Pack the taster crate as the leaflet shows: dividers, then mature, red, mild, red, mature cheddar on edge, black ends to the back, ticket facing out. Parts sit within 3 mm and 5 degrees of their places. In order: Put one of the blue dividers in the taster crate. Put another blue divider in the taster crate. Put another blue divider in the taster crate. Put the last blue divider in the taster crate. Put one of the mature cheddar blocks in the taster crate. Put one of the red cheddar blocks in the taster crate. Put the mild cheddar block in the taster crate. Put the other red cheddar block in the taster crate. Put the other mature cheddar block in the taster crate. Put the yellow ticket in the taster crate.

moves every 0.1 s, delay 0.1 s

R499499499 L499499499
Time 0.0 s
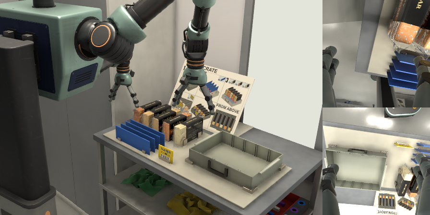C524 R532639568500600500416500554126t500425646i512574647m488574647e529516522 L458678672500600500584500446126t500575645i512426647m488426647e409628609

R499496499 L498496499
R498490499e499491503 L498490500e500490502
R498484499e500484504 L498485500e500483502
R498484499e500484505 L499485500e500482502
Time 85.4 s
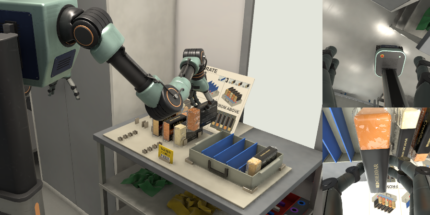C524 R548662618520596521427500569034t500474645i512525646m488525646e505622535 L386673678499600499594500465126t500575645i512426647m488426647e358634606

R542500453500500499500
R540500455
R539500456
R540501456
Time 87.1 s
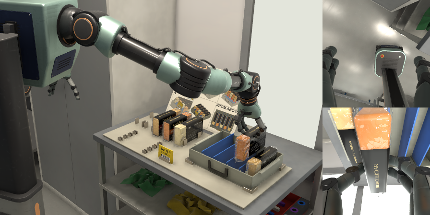C524 R589669576521596521427501569034t500474645i512525646m488525646e523591508 L386673678499600499594501465126t500575645i512426647m488426647e358634606

hold
R497495499
hold
hold
hold
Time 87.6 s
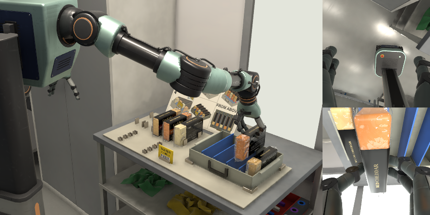C524 R588669576521596521427501569034t500474645i512525646m488525646e523590508 L386673678499600499594501465126t500575645i512426647m488426647e358634606

R497503499499500500500
R496510499
R496519499499500500500
R498524499
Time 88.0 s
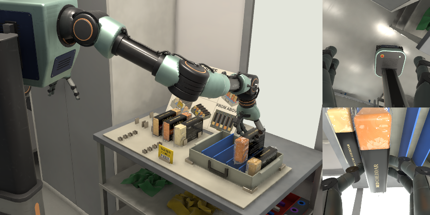C524 R588672576520596520427501568034t500474645i512525646m488525646e522594509 L386673678499600499594501465126t500575645i512426647m488426647e358634606

R498525499
R498521499
R498514499
R497509499
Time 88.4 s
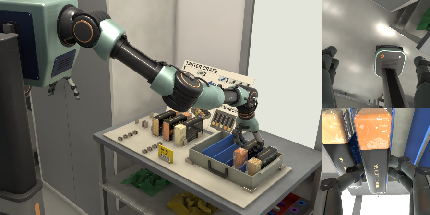C524 R588685576520596519427501568034t500474645i512525646m488525646e518604514 L386673678499600499594501465126t500575645i512426647m488426647e358634606

R497505499
R498502499
R499499499
hold
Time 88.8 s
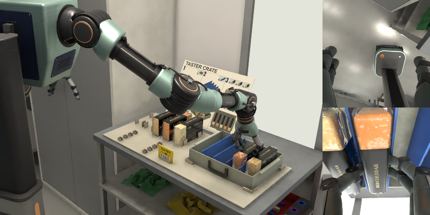C524 R588688576520596519427502568034t500474645i512525646m488525646e517607516 L386673678499600499594500465126t500575645i512426647m488426647e358634606

hold
R498498499t500514496i500489497m500489497
Rt500501500i500499500m500499500
R498497499t500499500i500501500m500501500
Rt500498500i500503500m500503500
R498497500t500498500i500503500m500503500
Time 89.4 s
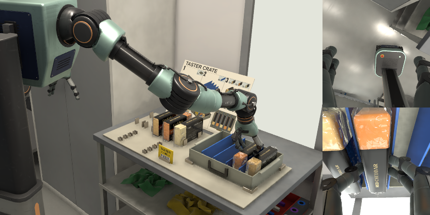C524 R588688576521596519427502568038t500472645i512527647m488527647e517607517 L386673678499600499594500465126t500575645i512426647m488426647e358634606

R498496500
Rt500499499
R497496499
R497491499
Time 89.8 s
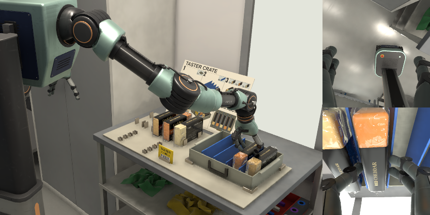C524 R588687576521596519427502568042t500470645i512529647m488529647e517607516 L386673678499600499594500465126t500575645i512426647m488426647e358634606

R497485501
R491478508500500501500
R483475517499500501500i500501500m500501500
R473481528498500502500t500500501
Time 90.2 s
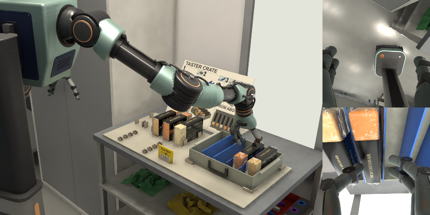C524 R585680579520596519427501569042t500470645i512529647m488529647e518603514 L386673678499600499594500465126t500575645i512426647m488426647e358634606

R464489538498500503500
R461495544498500503500
R461498544497500502500
R461500543497500502500
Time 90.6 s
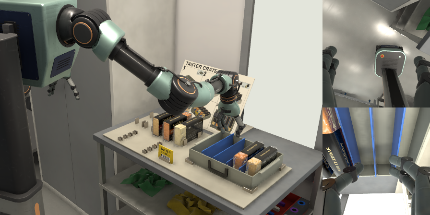C524 R570677596516597516427501568043t500469645i512530647m488530647e516609520 L386673678499600499594501465126t500575645i512426647m488426647e358634606

R461501542498500503500t500499500
R459501543498500503500
R460501543498500503500
R461501543498500503500
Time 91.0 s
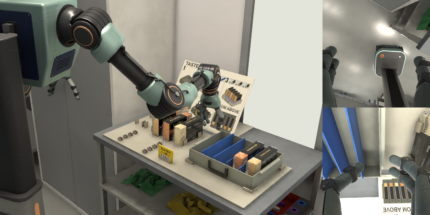C524 R556677612513598512427501569044t500469645i512530647m488530647e506621537 L386673678499600499594501465126t500575645i512426647m488426647e358634606

R461502543497500502500
R465501538497500502500
R469500532498500502500
R477500523
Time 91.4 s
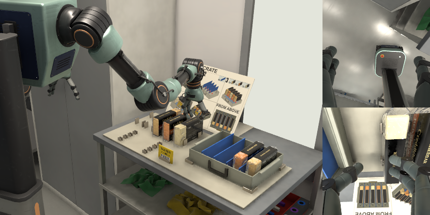C524 R538679632509599508427501568044t500469645i512530647m488530647e495625556 L386673678499600499594500465126t500575645i512426647m488426647e358634606

R486500513500500501500
R494499505
R498499501
hold
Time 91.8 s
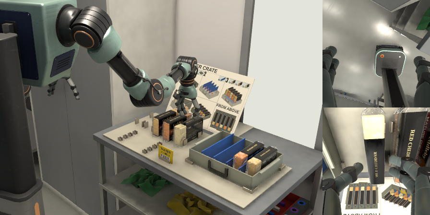C524 R533679638507599508427500568044t500469645i512530647m488530647e490625563 L386673678499600499594500465126t500575645i512426647m488426647e358634606

R499499499
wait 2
R500499498
R500500498
hold
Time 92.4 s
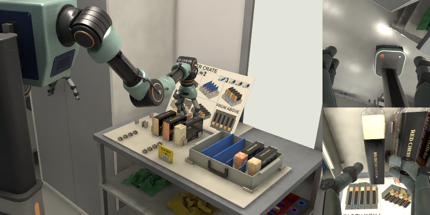C524 R533679638507599508427500568044t500469645i512530647m488530647e490625563 L386673678499600499594500465126t500575645i512426647m488426647e358634606

hold
hold
R499503500
R500508500
R500514499
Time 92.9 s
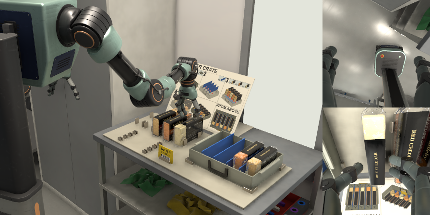C524 R533680638507599508427500568044t500469645i512530647m488530647e490625563 L386673678499600499594500465126t500575645i512426647m488426647e358634606

R500517499
R499515499
R499509499
R499504499
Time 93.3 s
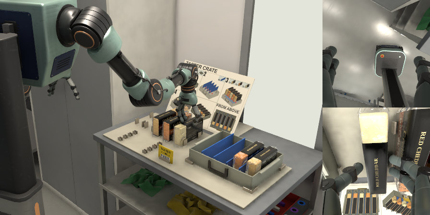C524 R534686638507599508427500569044t500469645i512530647m488530647e489625564 L386673678499600499594500465126t500575645i512426647m488426647e358634606

hold
R499499499
hold
Rt500504500i500496500m500496500
Rt500510500i500495500m500495500
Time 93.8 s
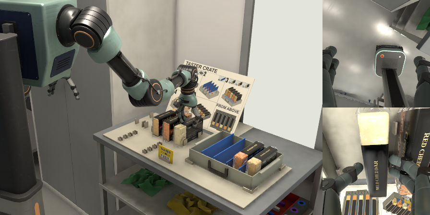C524 R533688638507599508427500568044t500469645i512529647m488530647e489625564 L386673678499600499594500465126t500575645i512426647m488426647e358634606

Rt500505500i500495500m500495500
Rt500499500i500499500m500499500
Rt500510497i500492498m500492498
Rt500521492i500484495m500484495
R499497499t500529488i500478493m500478493
R499491499i500479493
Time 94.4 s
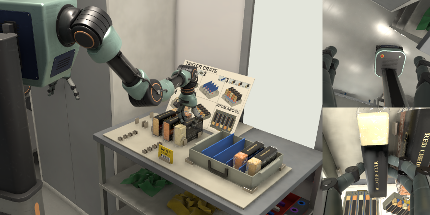C524 R533688638507599508427500568035t500474645i512526646m488526646e489625564 L386673678499600499594500465126t500575645i512426647m488426647e358634606

R499481499i500478493
R501465499
R503453495m500478493
R514455480
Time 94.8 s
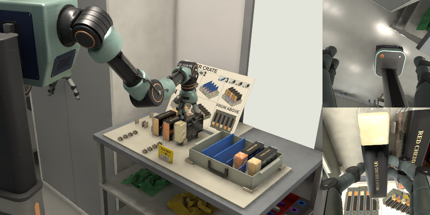C524 R534682638507599507427500568034t500475645i512525646m488525646e490625563 L386673678499600499594500465126t500575645i512426647m488426647e358634606

R527465465499500500500
R537477454
R540485452
R541489449500501499500
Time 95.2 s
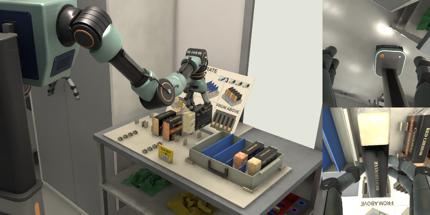C524 R542668628507599507427501568034t500475645i512525647m488525647e501622552 L386673678499600499594500465126t500575645i512426647m488426647e358634606

R538491451
R538492452499500499500
R538493452
R535497456
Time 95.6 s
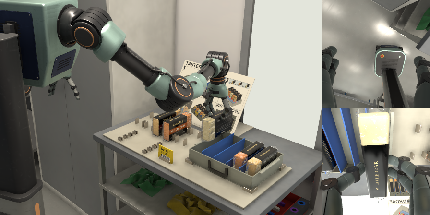C524 R562665604508599506427501569034t500474645i512525647m488525647e514613533 L386673677499600499594500465126t500575645i512426647m488426647e358634606

R532500459
R520504473
R510505485
R502503493
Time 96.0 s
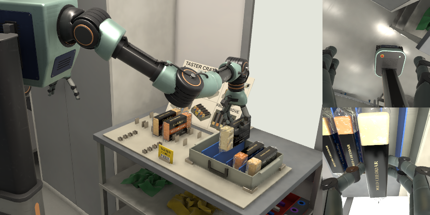C524 R576666588508599506427501569034t500474645i512525647m488525647e520604523 L386673677499600499594501465126t500575645i512426647m488426647e358634606

hold
hold
hold
hold
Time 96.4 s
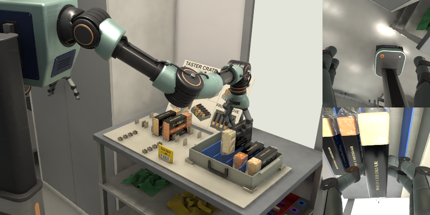C524 R577668586508599506427502569034t500474645i512525647m488525647e520604522 L386673678499600499594500465126t500575645i512426647m488426647e358634606

hold
hold
R497495500
hold
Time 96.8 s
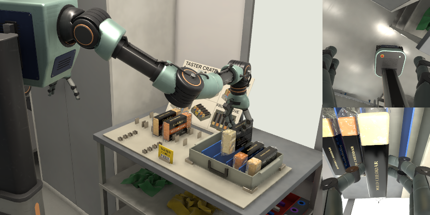C524 R577668586508599506427502569034t500474645i512525647m488525647e520604522 L386673678499600499594501465126t500575645i512426647m488426647e358634606

hold
hold
R499504498
R500513498
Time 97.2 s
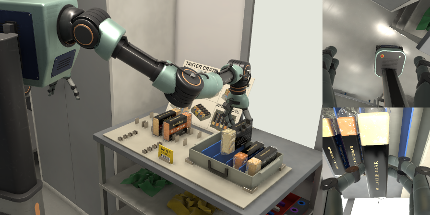C524 R577668586508599506427502569034t500474645i512525647m488525647e520604522 L386673678499600499594500465126t500575645i512426647m488426647e358634606

R499522499
R498526499
R497525499
R498521499
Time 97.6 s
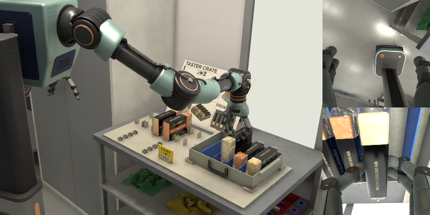C524 R578676586508599506427502569034t500474645i512525647m488525647e517609526 L386673678499600499594501465126t500575645i512426647m488426647e358634606

R498514499
R498509499
R498504499
R498502499
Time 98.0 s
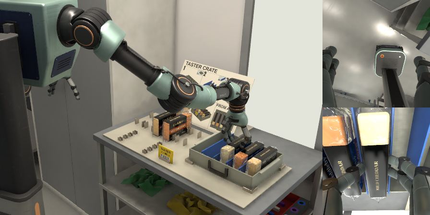C524 R578686586508599506427502569034t500474645i512525647m488525647e515612529 L386673678499600499594501465126t500575645i512426647m488426647e358634606

R498499499
hold
hold
hold
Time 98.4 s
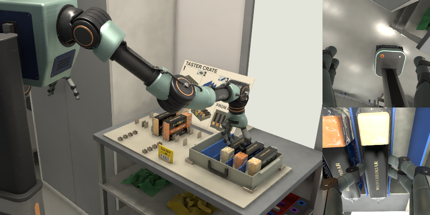C524 R577687586508599506427502569034t500474645i512525647m488525647e514612530 L386673678499600499594500465126t500575645i512426647m488426647e358634606

R498499499t500514496i500489497m500489497
R499498499t500500501i500499500m500499500
Rt500499500i500501500m500501500
Rt500498499i500503500m500503500
R498497500t500498499i500504500m500504500
hold
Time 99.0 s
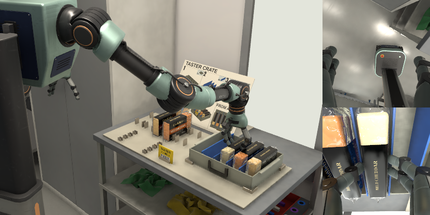C524 R578687586508599506427502569038t500472646i512527647m488527647e514612530 L386673678499600499594500465126t500575645i512426647m488426647e358634606

R497496499
R497495499
R498491500
R497485501
